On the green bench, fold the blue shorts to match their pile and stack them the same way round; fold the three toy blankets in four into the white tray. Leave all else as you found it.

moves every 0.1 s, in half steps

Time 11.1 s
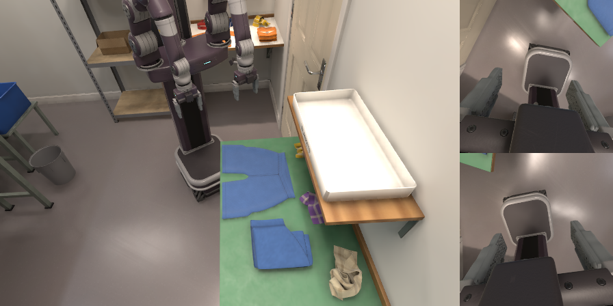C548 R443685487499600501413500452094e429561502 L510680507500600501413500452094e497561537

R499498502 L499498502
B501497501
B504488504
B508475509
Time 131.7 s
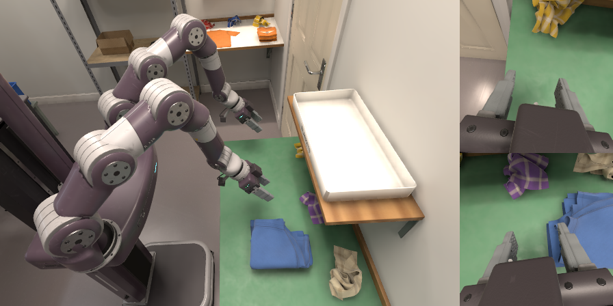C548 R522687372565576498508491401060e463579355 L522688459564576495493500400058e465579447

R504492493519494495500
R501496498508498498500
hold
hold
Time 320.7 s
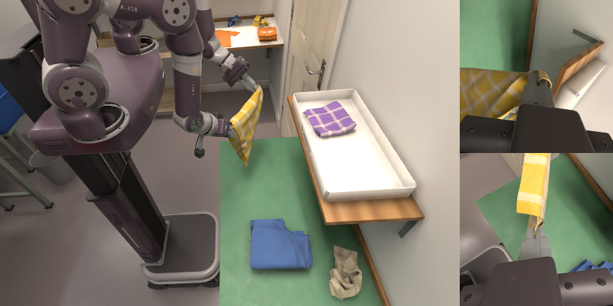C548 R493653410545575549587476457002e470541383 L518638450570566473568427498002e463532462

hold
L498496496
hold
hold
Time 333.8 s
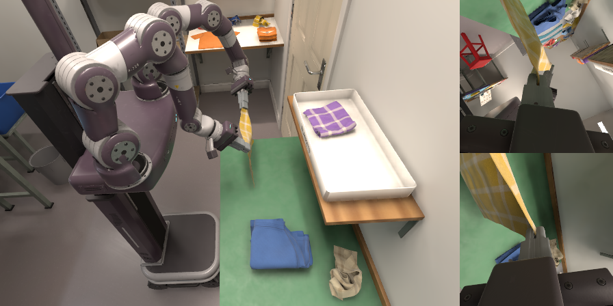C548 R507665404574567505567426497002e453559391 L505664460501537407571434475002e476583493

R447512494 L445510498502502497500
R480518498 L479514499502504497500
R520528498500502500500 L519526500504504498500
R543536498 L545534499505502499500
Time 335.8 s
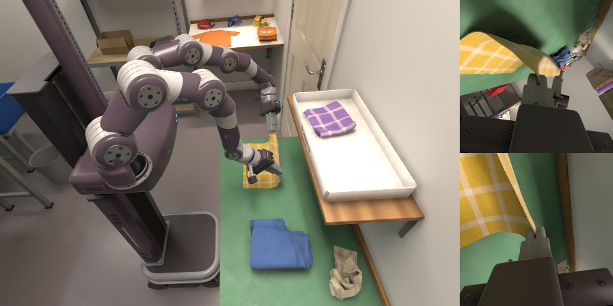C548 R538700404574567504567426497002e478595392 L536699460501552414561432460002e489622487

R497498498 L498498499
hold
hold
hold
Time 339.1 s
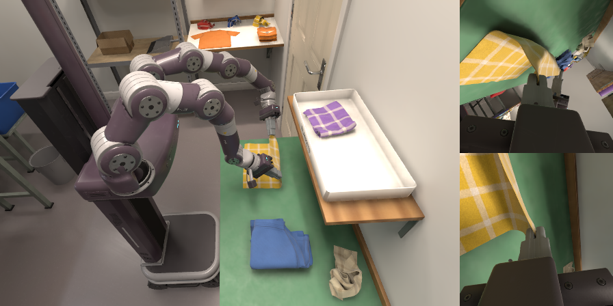C548 R537708404574567504567426497002e477603391 L536706460501552414561432460002e489630487

R498532499e500534500 L498530499e500536500
L497514498
hold
hold
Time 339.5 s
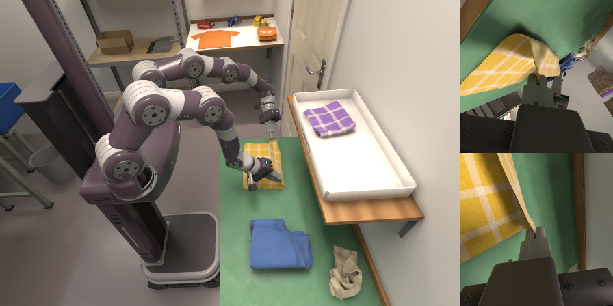C548 R537712404574567504567426497002e477607391 L536711460501552414561432460002e489634487

hold
R498500499
R497500498 L497498498
R478498498499502497500 L481498500496506491500
R455498501 L464496502490512482500
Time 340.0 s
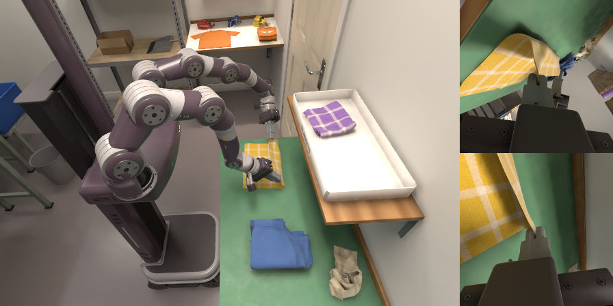C548 R536712404575566504566425497002e477607392 L534711460501551414559430460002e489634487

R442498503499504495500 L453496505487516478500
R442498503499504495500 L451498504487516478500
R445498502499504495500 L451500504487516478500
R447498503499504495500 L451500504487516478500
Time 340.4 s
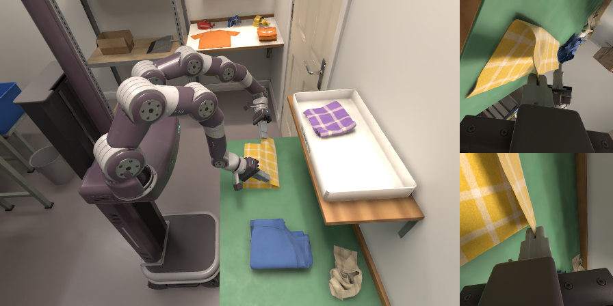C548 R524712405577564501564423496002e471607397 L525711461499542409542418462002e486635491

R447504503498504496500 L451504504487514478500
R447512503498504496500 L455510506488512481500
R449520504 L453520505490512482500
R450524505499504497500 L453526505490512482500
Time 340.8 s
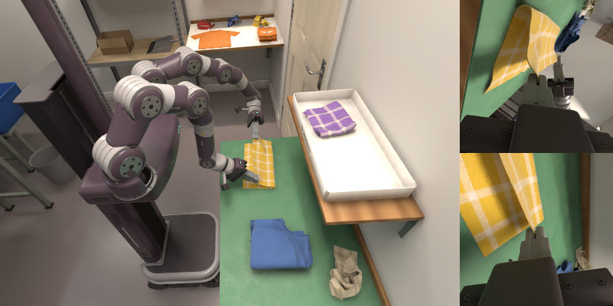C548 R514714406579562498562421496002e464610403 L516713463496534406527410466002e482639494

R452530506499504497500 L455532506490510482500
R455532506499502497500 L457534505489508484500
R468522502 L470524503493506489500
R486508501 L487508499
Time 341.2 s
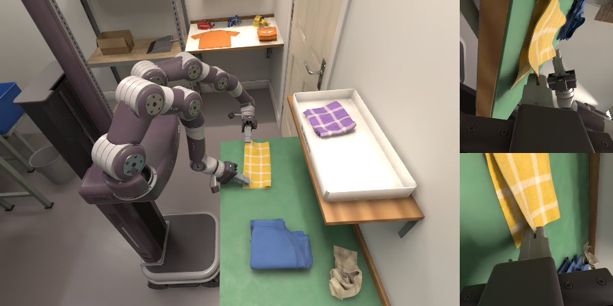C548 R506720407580560497560420495002e458616408 L508719464494528404515405472002e478649495

R497502498500500500500
hold
hold
hold
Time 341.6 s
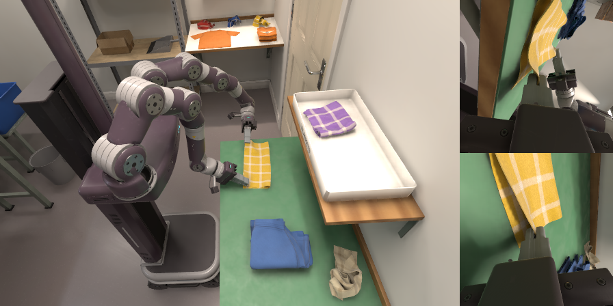C548 R505720407580560496560420495002e458617409 L507720464494528404514405472002e478649495

R494504499499500497500 L496502500499500497500
R489508498 L494508499500502496500
R492506498499500497500
R497502498
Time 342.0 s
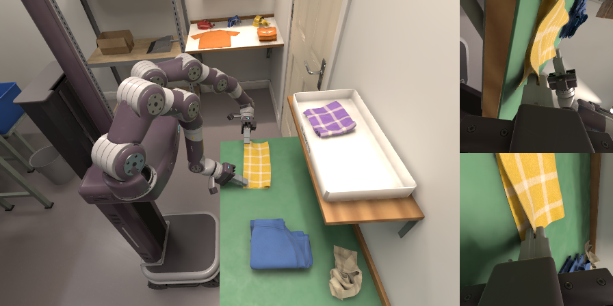C548 R504722407581559496559419495002e457618410 L507721464494528404512405472002e477650495

hold
L498498499
R498498499501500498511 L498498499500500500511
hold
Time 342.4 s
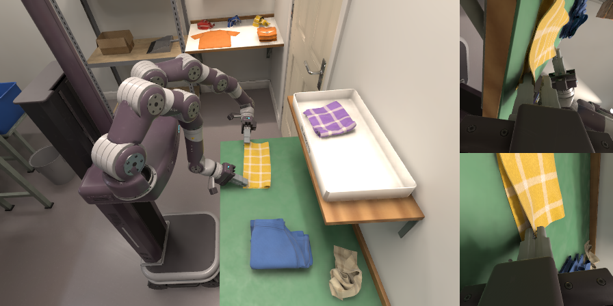C548 R504722407581559496559419495004e457619410 L507721464494528404512405472013e477650495

hold
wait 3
R498498496 L497498501
R494500490500500504500 L498496508
R490500482501500510500 L500496516
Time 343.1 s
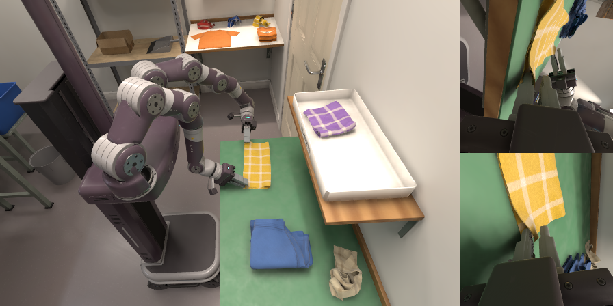C548 R503722406580560496560420495013e457619409 L507721466494528404512405472013e477650495

R485500475501500514500 L500494523
R484500472501500517500 L500494528
R484496467502500520500 L499490532
R485492463501500522500 L500484535
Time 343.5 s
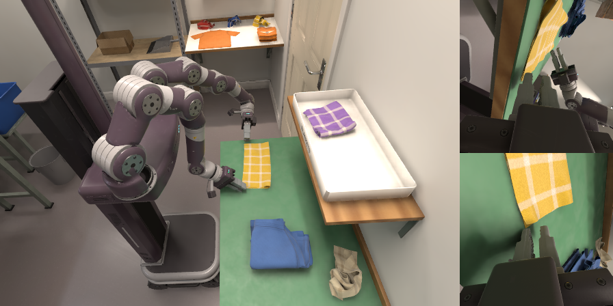C548 R500722400571570497570429494013e460613405 L507720472494528404512405472013e475653497

R488480461502500524500 L501474538
R494470464500500523500 L501468538
R497476477501500514500 L499474525
hold
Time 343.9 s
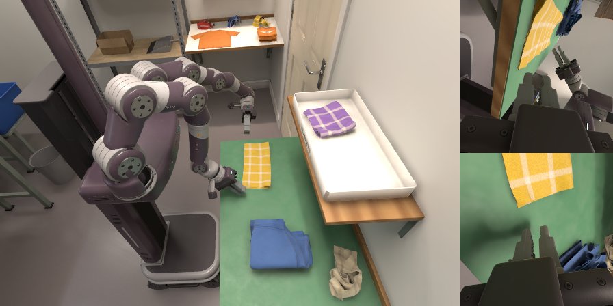C548 R499717394561579498579439494013e465603398 L508715479494528404512405472013e474652500

hold
hold
R505482508507510504504 L496488502505500496500
R511468516515522509508 L495476509510502492503
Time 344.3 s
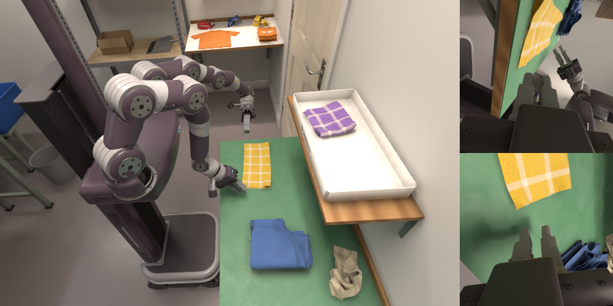C548 R499716395561580497579440491017e465601398 L508714479494529404512405471013e474650501

R513460522519528511500 L492470514513504489500
R513464522519528511504 L490470513515504490500
R514466524519526511500 L491470511515504490500
R515472525519526511504 L494472510514504492504
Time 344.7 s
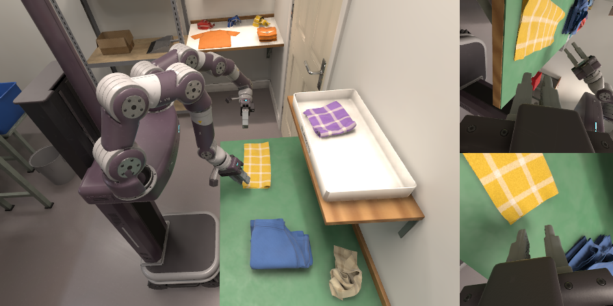C548 R503708401552585497579450465029e465591396 L506708482494539408503408460020e476635504

R512480526519526511500 L495472509512504491500
R512484526520526510504 L496472507513504489500
R512490526518528508500e499492497 L497474505515502486500e492444493
R513496529517530507504 L496474502517502482503
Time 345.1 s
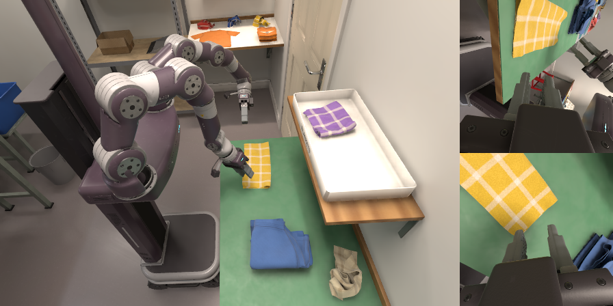C548 R506706407546589499573461444037e465588395 L506703484497549413494413451023e475624504

R510500529515530506500 L498474503520502477500
R510500529516530505503 L498474503520500477500
R509500531516530505500 L500474504520500477500
R508500533516530505504 L501474503521500476504
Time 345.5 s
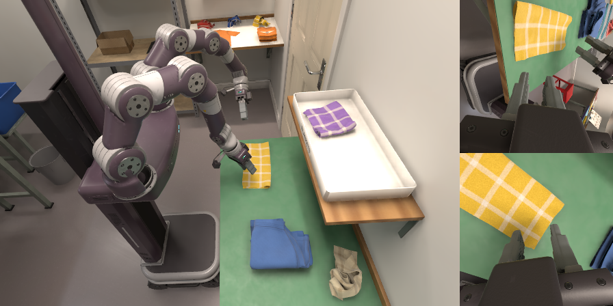C548 R508706414542591499559471425044e467588399 L506698485506561421481423439027e472609501

R511500532513530505500 L501476503521500476500
R511500532513530505504 L501476503521500476500
R511500532514530504500 L501476503520500477500
R511500532514530504503 L501474503520500477504
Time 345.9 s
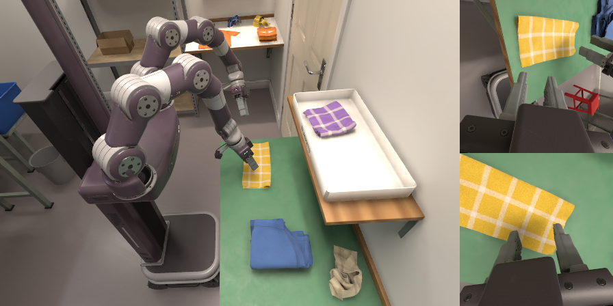C548 R511707421539592498542480411051e469589403 L506694485518570431469438428031e468597498

R511502532514530504500 L502474504521498476500
R513504533514530504500 L503474502520496475503
R517510531514530504500 L504476500518492473500e465470472
R518516529512530503503 L505476499515488474503
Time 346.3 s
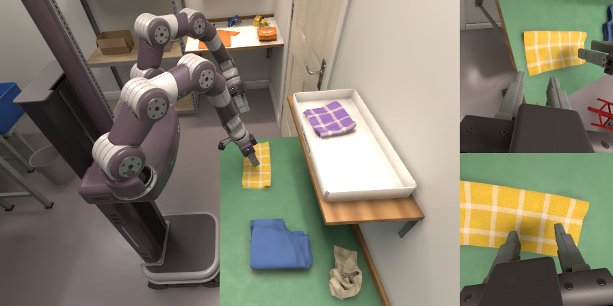C548 R514708427536593498524489404051e472591407 L507690486532574441462453420034e461589493

R518524529512530500500 L505476499515486474500
R518530529512530500500 L505474499516486472503
R519534530512530500500 L504476498516488472500
R520536528511528502500 L504478498515488474500
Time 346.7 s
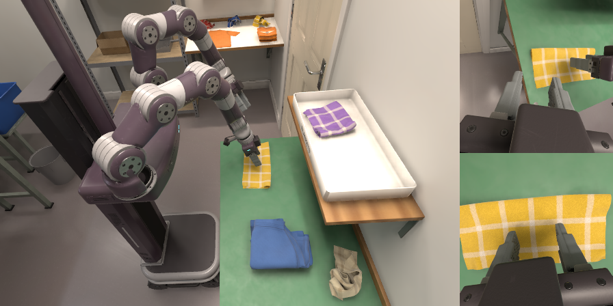C548 R518716434535594497499498400054e475599411 L509684486554572456463473411040e454584487

R512534519509518501500 L502486497509492485500
R503532507504506500503
R500526500501500498500
R499522497
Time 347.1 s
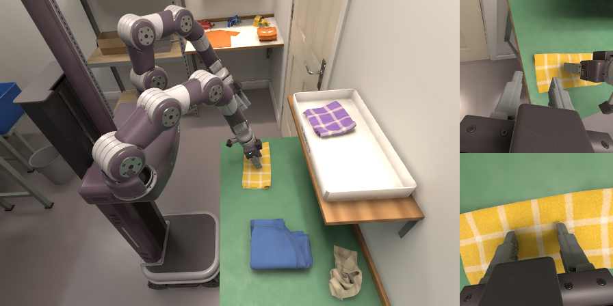C548 R520722436534594498493500400057e476607413 L509684486558571459465477409040e451583484

R498514499 L498496499
R498510499
R498506499
R499506497
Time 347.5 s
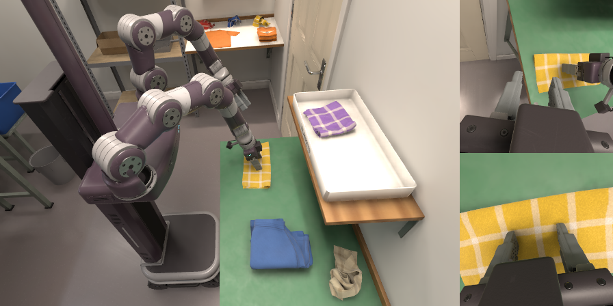C548 R520725436534594498494500400057e476609413 L509683486558571459465477409040e451582484

R499502497500500500497
hold
hold
hold
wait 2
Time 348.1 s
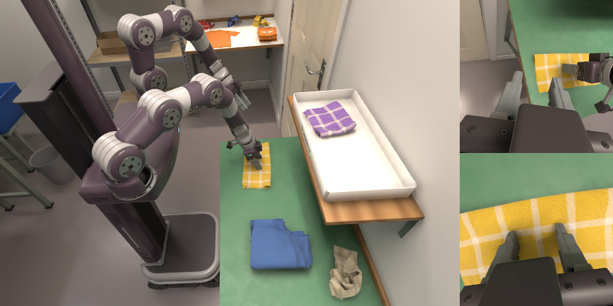C548 R520725436534594498494500400054e476609413 L509683486558571459465477409040e451583484

R498502499500500500495
hold
hold
hold
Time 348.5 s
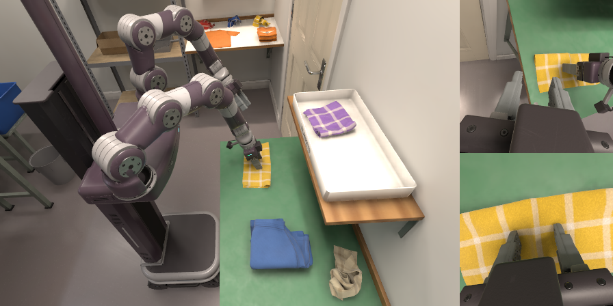C548 R520725436534594498494500400049e476609413 L509683486558571459465477409040e451583484

R498502496500500500494
hold
hold
hold
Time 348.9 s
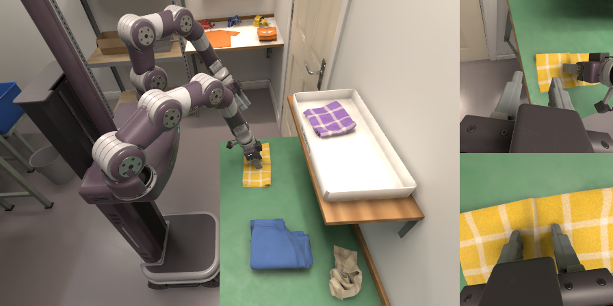C548 R520725436534594498494500400043e476609413 L509683486558571459465477409040e451583484

R498502496500500500494
hold
hold
hold
R498502496500500500493
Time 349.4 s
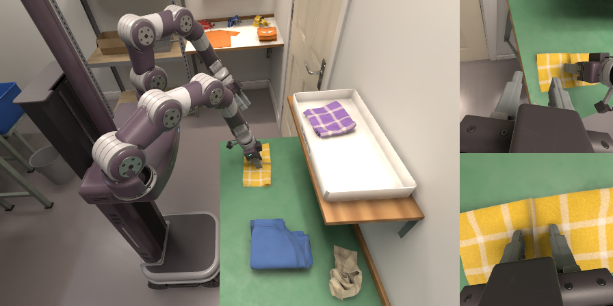C548 R520725436534594498494500400038e476609413 L509683486558571459465477409040e451583484

hold
hold
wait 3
R497502498500500500496
hold
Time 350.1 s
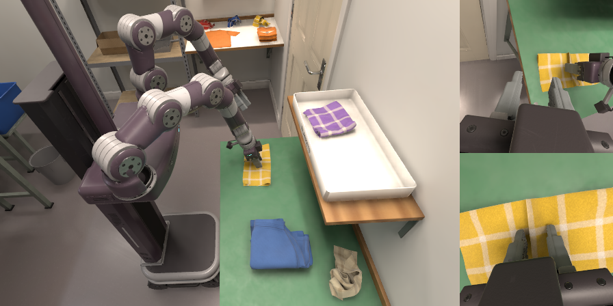C548 R520725436534594498494500400029e476609413 L509683486558571459465477409040e451583484

hold
hold
R498502496500500500494
hold
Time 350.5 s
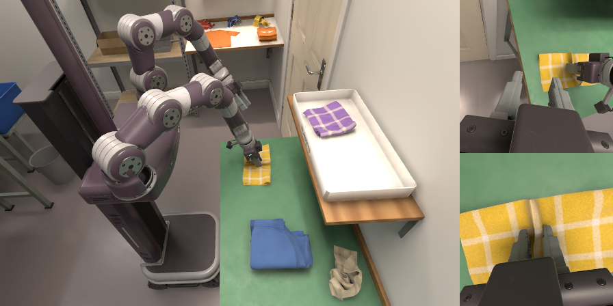C548 R520725436534594498494500400021e476609413 L509683486558571459465477409040e451583484

hold
hold
R499502497500500500495
hold
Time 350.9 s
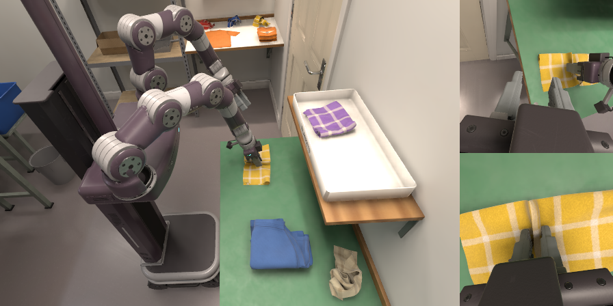C548 R520725436534594498493500400017e476609413 L509683486558571459465477409040e451583484

hold
hold
R498504496500500500496
hold
hold
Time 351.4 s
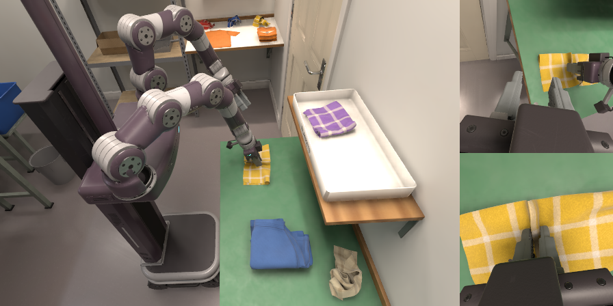C548 R520725436535594498493501400013e476609413 L509683486558571459465477409040e451583484

hold
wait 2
R498502496499500502495
hold
hold
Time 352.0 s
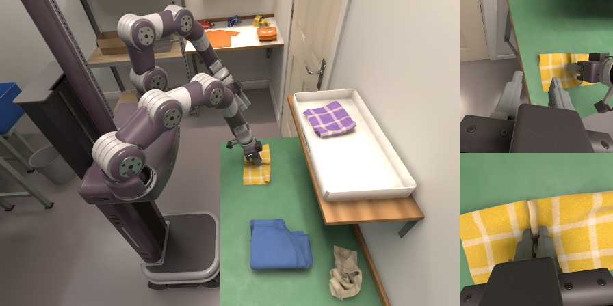C548 R520725436534594498493500400011e477609413 L509683486558571459465477409040e451583484

hold
R498502496498498499495
hold
R498502496500500500495
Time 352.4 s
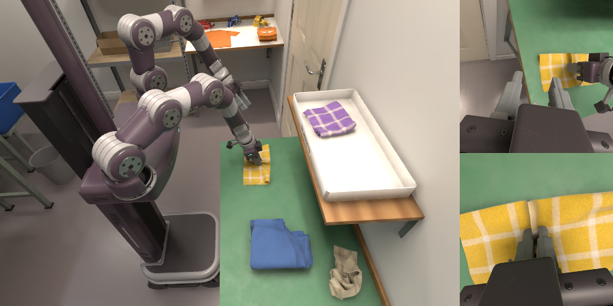C548 R520725436534594498494500400009e476609413 L509683486558571459465477409040e451583484

R498502496500500500495
R498502496500500500500
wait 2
R498500496 L499496497
R498494496 L499490497
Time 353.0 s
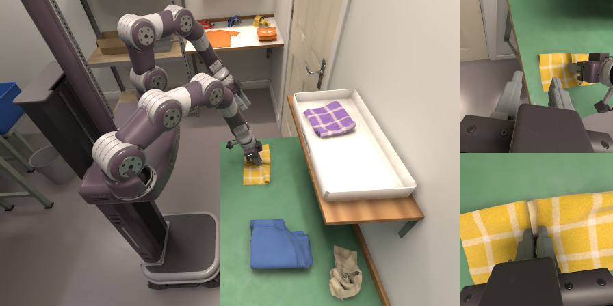C548 R520725436534594498494500400009e477609413 L509683486558571459465477409040e451582484

R498482496e498484499 L498478499e500480500
R498468496e500470500 L497466498e501468503
R498456499e500460500 L497456498e502458501
R497450498e500454500 L497450498e498454499
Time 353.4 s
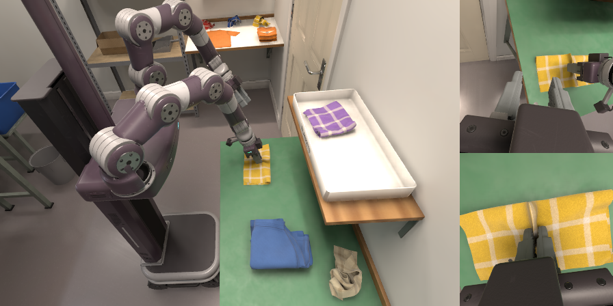C548 R520719436534594498494500400009e476604413 L509677486558571459465477409040e451576484

R498444499e500448500 L498444499e497450498
R498446496e500450500 L499446497e500450500
R499452497e500454500 L499452497e502454501
R498456499e500458500 L498456499e502458501
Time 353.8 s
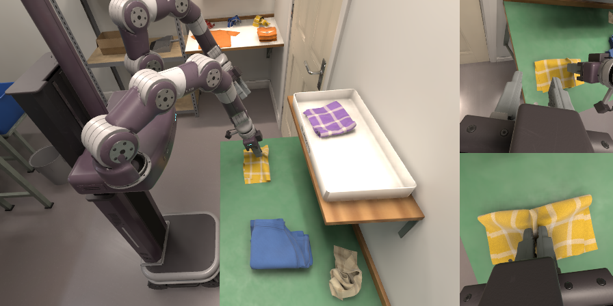C548 R520708436534594498494500400009e476593413 L509666486558571459465477409040e451566484

R498456499e499458502 L498454499e500458500
R498456499e499458502 L497456498e502458501
R498454496e500458500 L498456496e502458501
R498456499e500460500 L499458497e502460501
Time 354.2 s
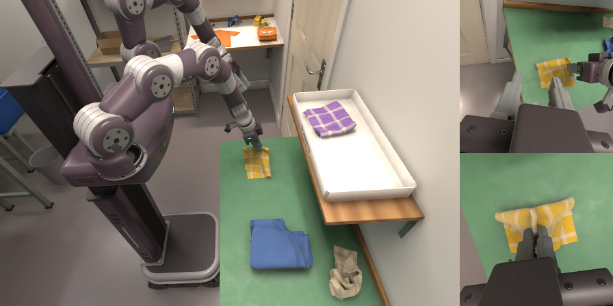C548 R520699436534594498494500400009e476584413 L509657486558571459465476409040e451557484

R498458499e502462501 L498458499e502460501
R498458496e501460503 L498456499e502460501
R499454497e500456500 L498454499e500456500
R498456499e500460500 L498456496e502458501
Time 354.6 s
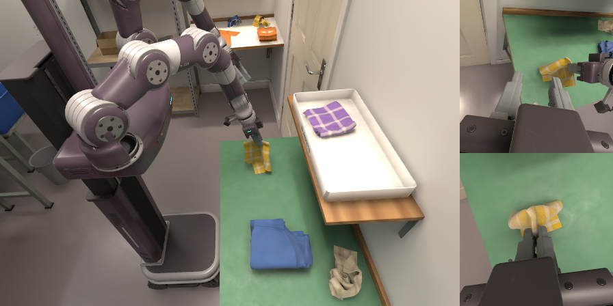C548 R520690436534594498494500400009e476575413 L509648486558571459465477409040e451548484

R497458498e499462502 L498458496e502460501
R497458498e499460502 L497458498e502460501
R498456496e500458500 L498456499e500460500
R499460497e502462501 L497458498e500462500
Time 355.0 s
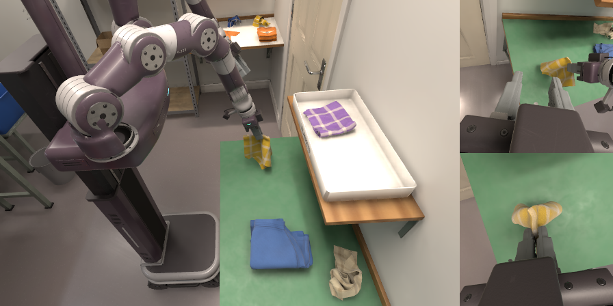C548 R520682436534594498494500400009e476567413 L509640486558571459465477409040e451540484

R498458499e502460501 L499458497e500460500
R497458498e499462502 L499458497e502460501
R497460498e500462500 L498460496e502462501
R498466496e500468500 L497464498e502466504
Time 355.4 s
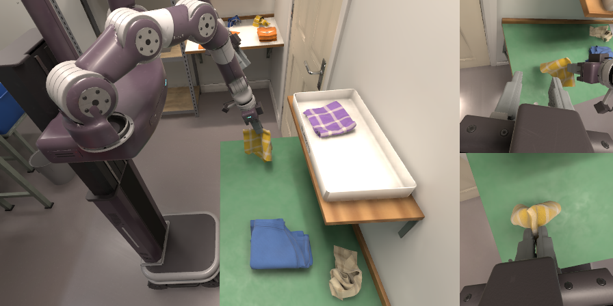C548 R520674436534594498494500400009e476558413 L509632486558571459465477409040e451532484

R499472497e502474501 L497472498e504472505
R498484499e501486503 L497484498e504484505
hold
hold
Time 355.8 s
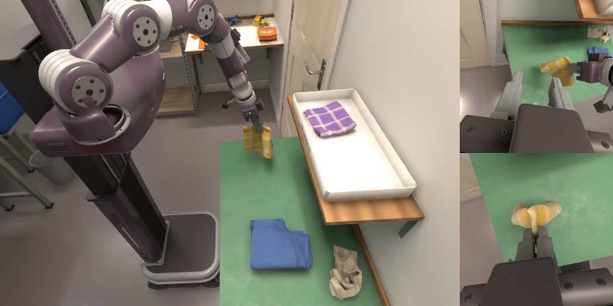C548 R520670436534594498494500400009e477555413 L509628486558571459464477410040e451528484

hold
hold
hold
hold
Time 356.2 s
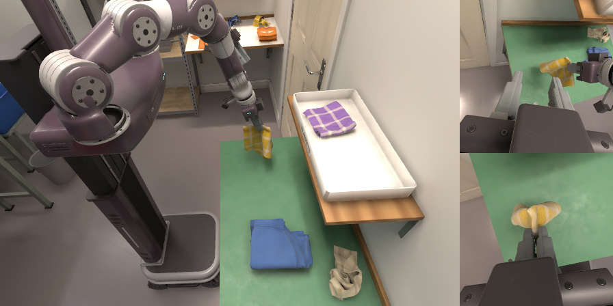C548 R520670436534594498494500400009e476555413 L509628486558571459465477409040e451528484

R498498496 L499498497
hold
hold
hold
